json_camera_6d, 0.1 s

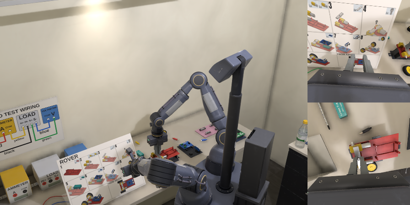R 22 292 1839, 2 88 47, 90 -22 38, 7. L -137 347 1614, -39 26 88, 85 -26 45, 23. Base. Camera 1232, -1 -88 -47
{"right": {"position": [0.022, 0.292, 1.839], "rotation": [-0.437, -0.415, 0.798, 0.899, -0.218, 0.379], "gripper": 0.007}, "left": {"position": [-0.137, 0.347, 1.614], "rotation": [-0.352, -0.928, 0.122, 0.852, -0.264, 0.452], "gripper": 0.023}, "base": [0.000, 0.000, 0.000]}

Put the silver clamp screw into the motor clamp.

{"right": {"position": [0.022, 0.293, 1.838], "rotation": [0.009, -0.477, 0.879, 1.000, -0.014, -0.019], "gripper": 0.000}, "left": {"position": [-0.137, 0.347, 1.614], "rotation": [-0.351, -0.928, 0.123, 0.852, -0.263, 0.453], "gripper": 0.023}, "base": [0.000, 0.000, 0.000]}
